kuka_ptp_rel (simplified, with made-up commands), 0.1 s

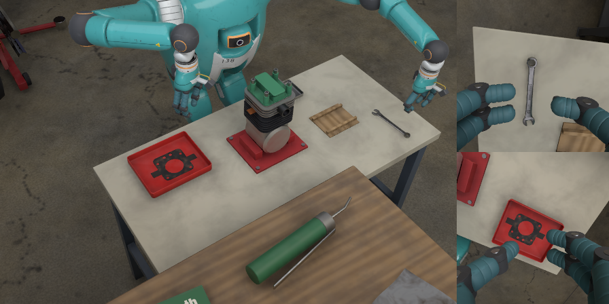R joints 143 99 -103 111 114 -97 101, 413 -353 353, 0 -1 -100, 48 -88 1, 28, tips 0 -23 145, 12 22 147, -12 22 147. L joints 100 58 -82 45 -80 82 -78, 647 384 139, 0 -1 -100, 5 -100 1, 32, tips 0 25 129, 12 -24 130, -12 -24 130. Torso joints 422. Base. Camera 1367 -857 1374, -55 37 -75, 56 83 -1

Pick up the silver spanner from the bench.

R: GRIP(27.6)
L: PTP_REL {A1 -0.02, A2 -0.29, A3 0.00, A4 -0.60, A5 0.00, A6 0.01, A7 -0.31}
L: GRIP(31.8)
